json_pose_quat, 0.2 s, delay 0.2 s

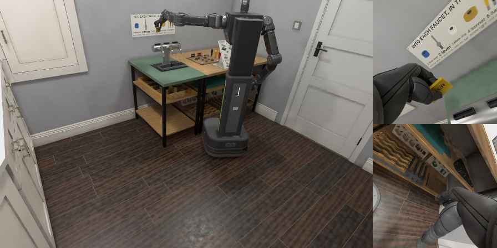R 163 -300 603, -7 -18 -98, 99 13 -10, 81, tips 13 -10 103, 18 89 104, 3 90 105, -11 90 102, -24 88 86. L 465 696 1120, 16 15 -98, -72 -65 -22, 1, tips 12 -33 105, 20 -46 105, 5 -46 105, -9 -36 47, -18 -35 43. Base. Camera -1842 666 1515, 83 -11 -55, -10 -99 5
{"right": {"position": [0.163, -0.300, 0.603], "rotation": [0.033, 0.653, 0.751, -0.093], "gripper": 0.081, "thumb": [0.013, -0.010, 0.103], "index": [0.018, 0.089, 0.104], "middle": [0.003, 0.090, 0.105], "ring": [-0.011, 0.090, 0.102], "little": [-0.024, 0.088, 0.086]}, "left": {"position": [0.465, 0.696, 1.120], "rotation": [0.101, -0.909, 0.403, -0.043], "gripper": 0.001, "thumb": [0.012, -0.033, 0.105], "index": [0.020, -0.046, 0.105], "middle": [0.005, -0.046, 0.105], "ring": [-0.009, -0.036, 0.047], "little": [-0.018, -0.035, 0.043]}, "base": [0.000, 0.000, 0.000]}

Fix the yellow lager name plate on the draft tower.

{"left": {"position": [0.453, 0.704, 1.047], "rotation": [0.138, -0.860, 0.488, -0.049], "gripper": 0.000, "thumb": [0.012, -0.052, 0.097], "index": [0.018, -0.037, 0.102], "middle": [0.004, -0.035, 0.100], "ring": [-0.009, -0.036, 0.046]}}
